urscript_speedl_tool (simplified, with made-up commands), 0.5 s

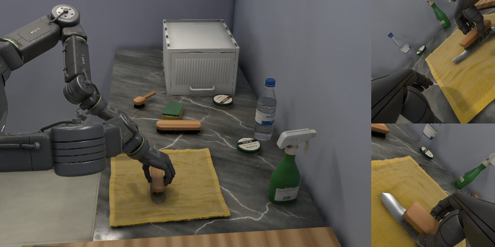R -60 727 897, 0 100 0, 98 0 17, 29, tips 13 17 104, 18 59 106, 3 59 105, -11 58 102, -23 56 92. L -190 707 1067, 7 100 0, -99 7 -12, 81, tips 13 11 103, 17 -88 105, 4 -90 105, -10 -90 102, -24 -88 85. Base. Camera 1530, 1 52 86, 100 -2 0

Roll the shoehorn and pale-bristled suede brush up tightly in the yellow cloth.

right: speedl(in_tool([0.000, -0.001, 0.002, 0.00, 0.00, 0.00]), a=5)
right: rq_move(138)
right: set_thumb([0.002, -0.035, 0.006])
right: set_index([0.000, 0.026, 0.004])
right: set_middle([-0.001, 0.018, 0.002])
right: set_ring([0.000, 0.016, 0.001])
right: set_little([0.000, 0.014, 0.000])
left: speedl(in_tool([0.000, 0.000, 0.000, 0.00, 0.00, 0.00]), a=5)
left: rq_move(0)
left: set_thumb([0.000, 0.000, 0.000])
left: set_index([0.000, 0.000, 0.000])
left: set_middle([0.000, 0.000, 0.000])
left: set_ring([0.000, 0.000, 0.000])
left: set_little([0.000, 0.000, 0.000])
set_base([0.000, 0.000, 0.000])
